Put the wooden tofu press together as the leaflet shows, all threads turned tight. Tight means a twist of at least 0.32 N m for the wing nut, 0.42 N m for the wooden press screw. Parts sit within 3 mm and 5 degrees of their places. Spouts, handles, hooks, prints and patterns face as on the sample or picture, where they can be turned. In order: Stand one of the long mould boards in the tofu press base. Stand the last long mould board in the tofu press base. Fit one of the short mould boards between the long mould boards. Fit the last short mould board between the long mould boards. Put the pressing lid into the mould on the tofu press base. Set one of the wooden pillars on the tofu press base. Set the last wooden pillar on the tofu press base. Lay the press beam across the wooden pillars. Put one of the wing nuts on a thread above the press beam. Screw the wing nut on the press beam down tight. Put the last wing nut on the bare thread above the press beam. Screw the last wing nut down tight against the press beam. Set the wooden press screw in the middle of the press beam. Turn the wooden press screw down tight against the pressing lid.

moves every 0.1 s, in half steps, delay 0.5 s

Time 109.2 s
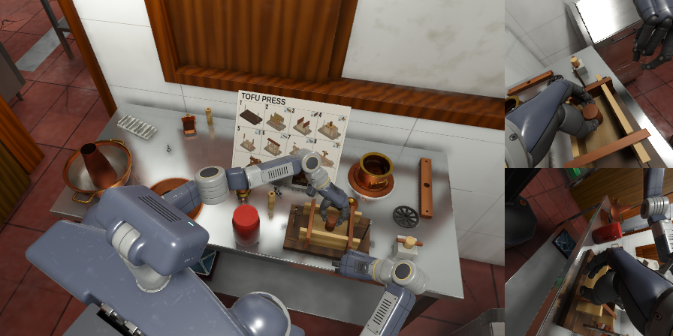C552 R567767360505591542402496521021t515529624i524565626m507565625r490541565l479539559e556751278 L560769404493596473402500522026t514474625i524433626m507433625r490457556l478458551e464720404

L495502497t502488497i499507498m499505498
Lt501496499i500502499m500502499
L496500500t500501500i500499500m500499500
Lt500502500i500498500m501498500
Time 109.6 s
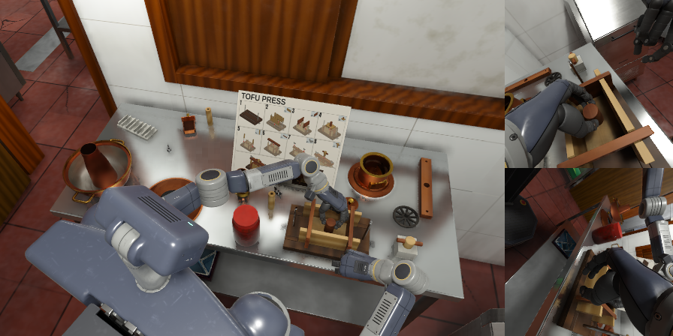C552 R567767360505591542402496521021t515529624i524565626m507565625r490541565l479539559e556751278 L560773404494596472402500522026t515474625i524433626m507433625r490457556l478458551e465722403

Lt500503500i500497500m500497500
Lt500504500i500496500m500496500
Lt500507500i499492500m500492501r500502503l501502503
Lt500505499i499494499m500495500r500503504l500501503
L495498497i499497499r500502507l501502505
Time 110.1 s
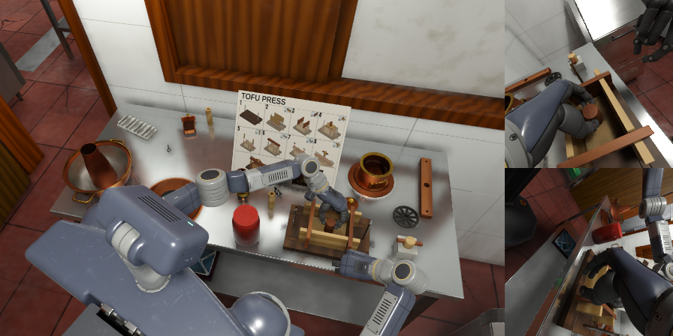C552 R567767360505591542402496521021t515529624i524565626m507565625r490541565l479539559e556751278 L560773404494596473402500522028t515475625i525432626m506432625r490457556l478458551e465722403

Ll500501503
Lr500500504l500500503
Lt500499500l500500502
L496496500r500500502
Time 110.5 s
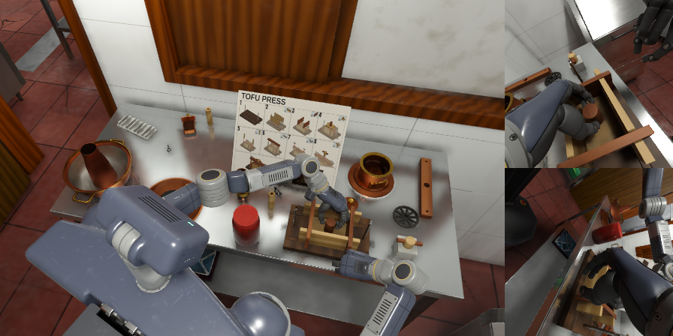C552 R567767360505591542402496521021t515529624i524565626m507565625r490541565l479539559e556751278 L560774404494596473402500522038t515480625i524427626m507427625r490458557l478458552e465722403

L496484500
L497474498l501500501
L497468498
L495470497
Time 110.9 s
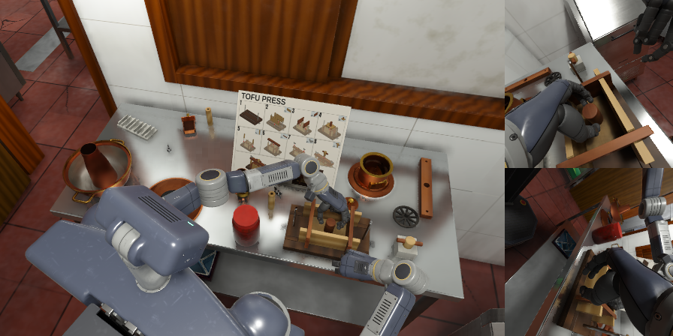C552 R567767360505591542402496521021t515529624i524565626m507565625r490541565l479539559e556751278 L560774403494596473402500522043t515482624i523424625m507424625r490460564l478460557e464722403

L495482497l500501501
hold
L497498498
hold
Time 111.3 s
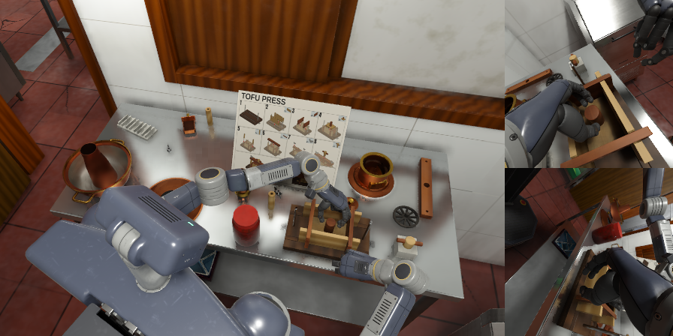C552 R567767360505591542402496521021t515529624i524565626m507565625r490541565l479539559e556751278 L560770404494596473402500522042t515482624i523424625m507424625r490460566l479460559e464721404

L496494500t500497500i500503500m500503500
L493482501i500501500m500501500
L486468504497500501500i500502500m500502500
L464458519490496501500t500497500
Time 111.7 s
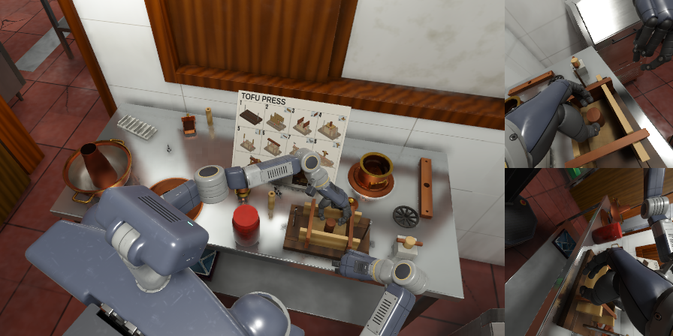C552 R567767360505591542402496521021t515529624i524565626m507565625r490541565l479539559e556751278 L560767404494596473402500522042t515482624i523424625m507424625r490460566l478461560e464720405

L440458537483492502500t501492499i500504500m500504499r500500498l501499498
L418478552476490502500t500499500i500501500m500501500r500500501l501500500e434514555
L405498559470490504500t500503500r500500501e424524549
L401510561470488504500t500505501r500500501l500500501e424536540
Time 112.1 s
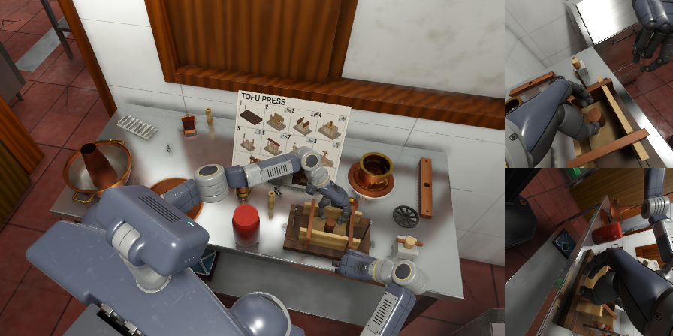C552 R567767360505591542402496521021t515529624i524565626m507565625r490541565l479539559e556751278 L560765404493596472402500522038t515479624i523426625m507426625r490460566l478461560e464719405

L404516560470488504500e429536528
L405518559470490504500
L403518558470490504500
L408518556473490503500
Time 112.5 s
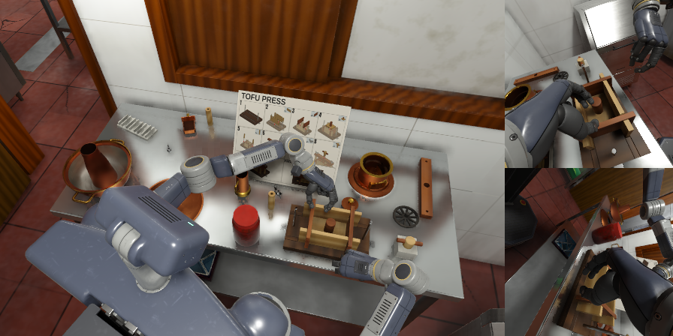C552 R567767360505591542402496521021t515529624i524565626m507565625r490541565l479539559e556751278 L544758414494590456401501515033t515476624i523428625m507428625r490460566l479461559e448722417

L419518550476490502500
L445522533483494502500
L472526514492498502500
L490518501
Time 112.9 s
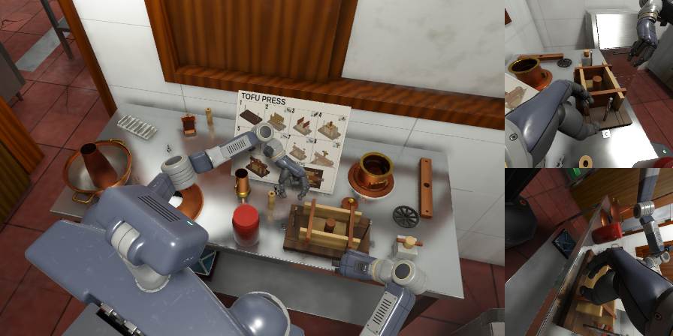C552 R567767360505591542402496521021t515529624i524565626m507565625r490541565l479539559e556751278 L526761425496579439400501507037t515479624i523427625m507428625r490460566l479461560e436728422

hold
L498498499500500500500
hold
L497498498
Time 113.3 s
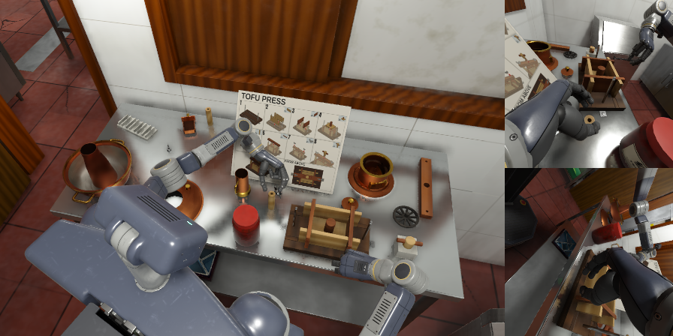C552 R567767360505591542402496521021t515529624i524565626m507565625r490541565l479539559e556751278 L511766434500569427400501501037t515479624i523427625m507428625r490460566l479461560e427733423

hold
L497500498
L498510499
L499520497e507498499
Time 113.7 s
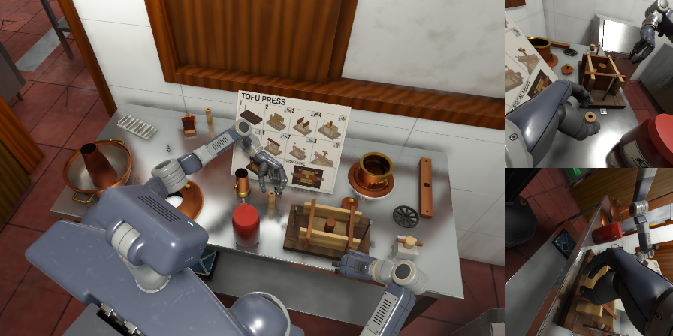C552 R567767360505591542402496521021t515529624i524565626m507565625r490541565l479539559e556751278 L511767434499568427400500501037t515479624i523427625m507428625r490460566l479461560e427734422

L498526496
L496526500
L497524498
L497520498
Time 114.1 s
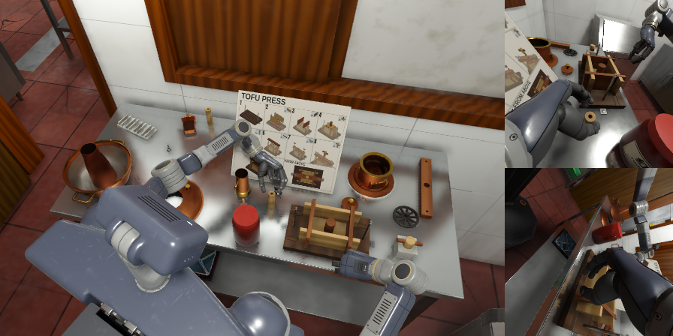C552 R567767360505591542402496521021t515529624i524565626m507565625r490541565l479539559e556751278 L511768434499568427400500501037t515479624i523427625m507428625r490460566l479461560e427734422

L498512499
hold
hold
hold
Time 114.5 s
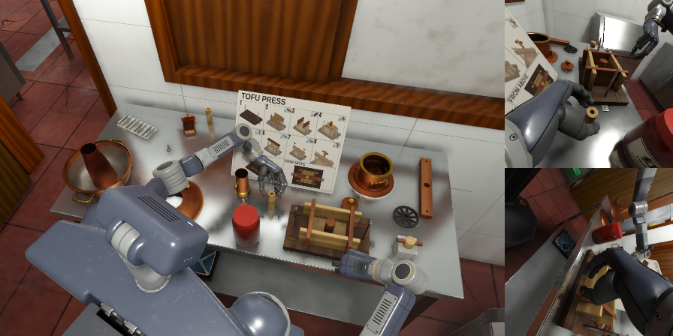C552 R567767360505591542402496521021t515529624i524565626m507565625r490541565l479539559e556751278 L511773434499568427400500501037t515479624i523427625m507428625r490460566l479461560e428735422

Lt500494500i500504500m500504500
hold
L497498498i500504500m500504500
Lt500496500i500504500m500504500
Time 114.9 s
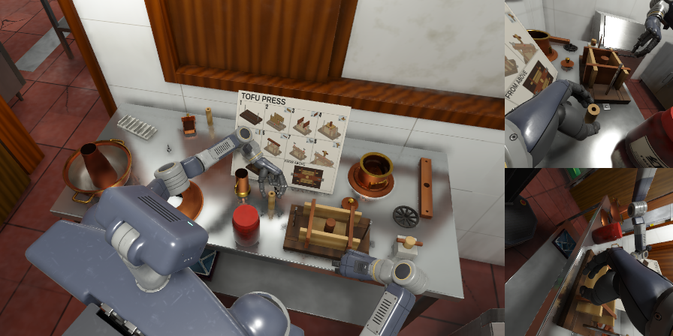C552 R567767360505591542402496521021t515529624i524565626m507565625r490541565l479539559e556751278 L511776434499568427400500501037t515479624i523427625m507428625r490460566l479461560e429736421

Lt500496500i500504500m500504500
Lt500496500i500504500m500504500
Lt499496500i500504500m500504500
Lt499501500i500504500m500505500
Lt500498499i500501500m500501500
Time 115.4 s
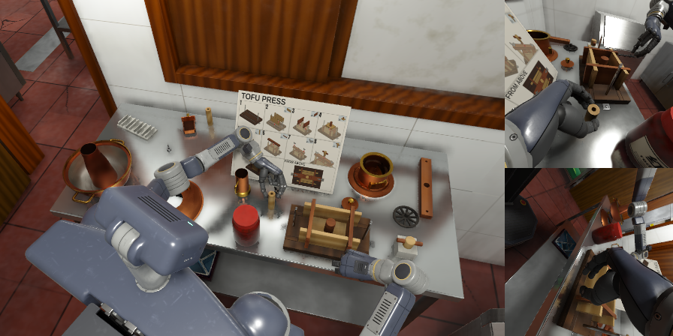C552 R567767360505591542402496521021t515529624i524565626m507565625r490541565l479539559e556751278 L511776434499568427400500501027t515474624i523432625m507432625r490460566l479461560e429736421

Lt501492498i500501499m500501499r500500498l500500499
Lt501487496i499502498m499502498r500500497l500500497
Lt501488497i499504499m499504498r500500497l501500497
Li499506499m499505498r500500497
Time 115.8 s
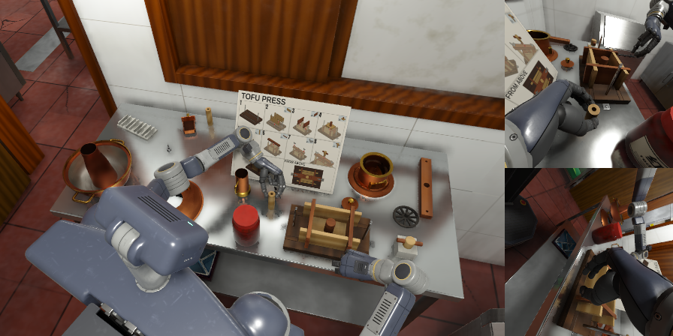C552 R567767360505591542402496521021t515529624i524565626m507565625r490541565l479539559e556751278 L511776434499568427400500501020t515471625i524436625m507436625r490460566l479461560e429736421

Lt501491498m500506498r500500497l501499498
Lr500500497l500500498
Lm500505498r500500497l500500498
Lt501490497r500500497l500500498
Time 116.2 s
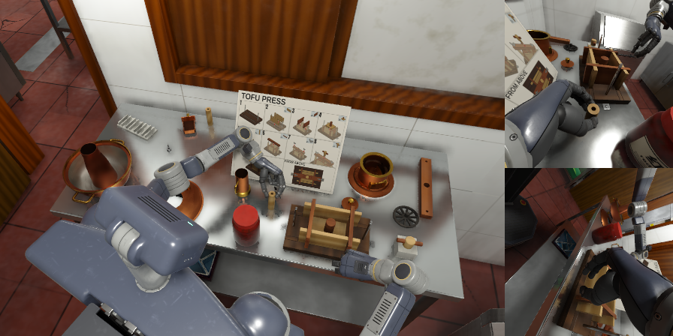C552 R567767360505591542402496521021t515529624i524565626m507565625r490541565l479539559e556751278 L511776434499568427400500501018t515469624i523435625m506436625r490460564l479461558e429736421

L497492498
L498478496r500499498l500499498
L504458489
L516438477503498499500
L524424465504498500500r500499499l500499499
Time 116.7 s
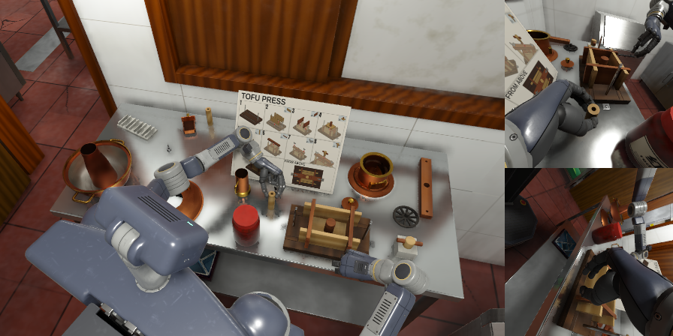C552 R567767360505591542402496521021t515529624i524565626m507565625r490541565l479539559e556751278 L511776434499568427400500501017t515469624i523436625m506437625r490460560l479460555e429736421

L529416457504498500500e496474511
L532412456e503466511
L532412456503498499500r499499499
L535410455503498499500
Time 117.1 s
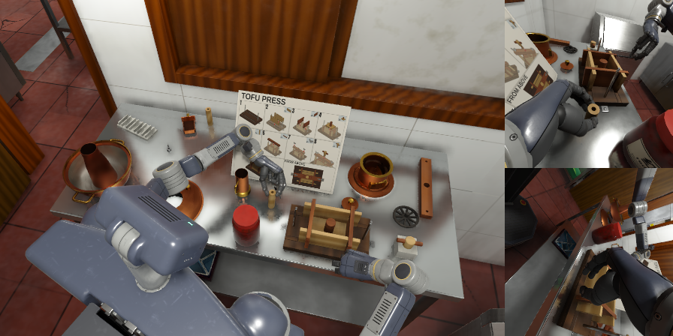C552 R567767360505591542402496521021t515529624i524565626m507565625r490541565l479539559e556751278 L512771433499568427400500501017t515469624i523436625m506437625r490459558l478459552e428735422

L535410455503496499500
L533428454503498499500
L533456454504498500500e522472498
L525488464
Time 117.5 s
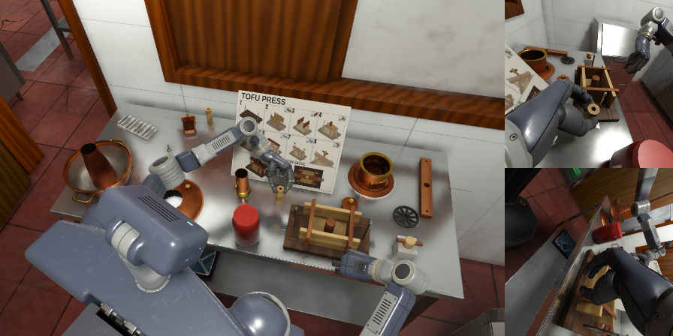C552 R567767360505591542402496521021t515529624i524565626m507565625r490541565l479539559e556751278 L518754425500570429400500499017t515469624i523436625m506437625r490459557l478459551e426730424

L511514481
L499522497
L496512500
hold
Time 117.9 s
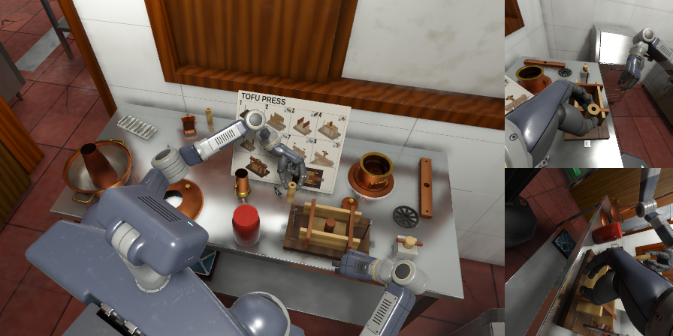C552 R567767360505591542402496521021t515529624i524565626m507565625r490541565l479539559e556751278 L528735414502573431400500497017t515469624i523436625m506437625r490458556l478458551e431721425

L497498498
hold
L497500501497500498500
L496506502491500495500
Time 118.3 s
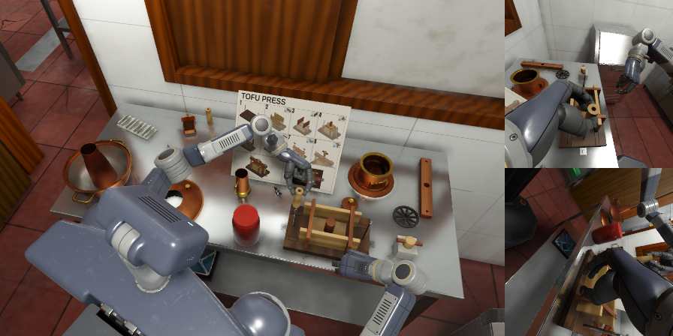C552 R567767360505591542402496521021t515529624i524565626m507565625r490541565l479539559e556751278 L531737411502573432400499497017t515469624i523436625m506437625r490458556l478458551e432723424

L495510502490500494500
L495508502
L497506501
L498508499
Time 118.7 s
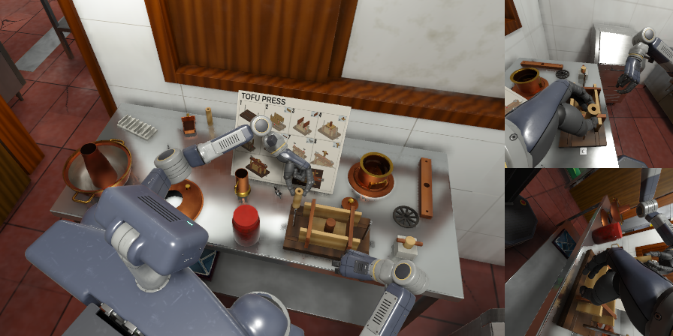C552 R567767360505591542402496521021t515529624i524565626m507565625r490541565l479539559e556751278 L531737411502573432400500497017t515469624i523436625m506437625r490458556l478458551e432723424

L497510498
L496508500
L496506500
hold
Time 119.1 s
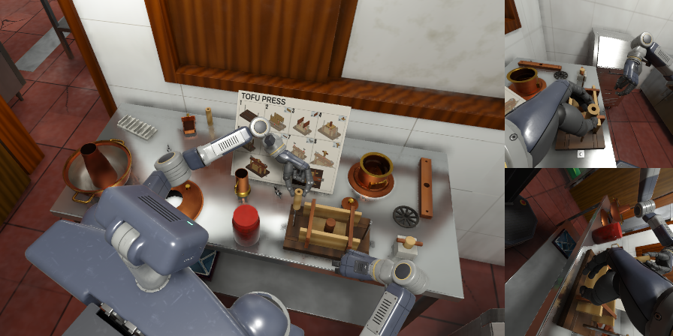C552 R567767360505591542402496521021t515529624i524565626m507565625r490541565l479539559e556751278 L530739411504569428400502497017t515469624i523436625m506437625r490458556l478458551e431726424

hold
hold
hold
L497500498498500499500
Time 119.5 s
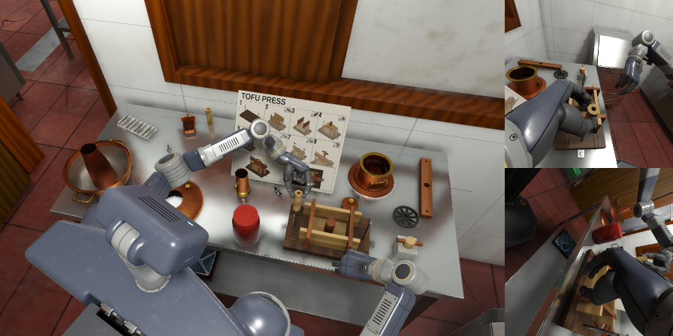C552 R567767360505591542402496521021t515529624i524565626m507565625r490541565l479539559e556751278 L531741411504569428400502497017t515469624i523436625m506437625r490458556l478458551e431727423

L497504498
L497512501
L497522501
L497532498
L497542498t500491498i499506498m500504499r500499500
L497548498e498516495
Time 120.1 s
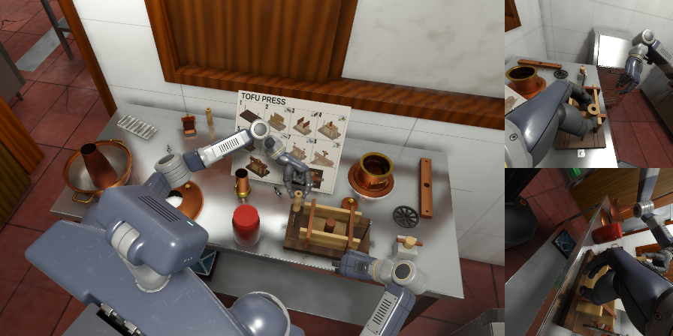C552 R567767360505591542402496521021t515529624i524565626m507565625r490541565l479539559e556751278 L530741411504569428400502497017t515469624i523436625m506437625r490458556l478458551e431728423

L497548498
L496550500
L496550500
L498548499
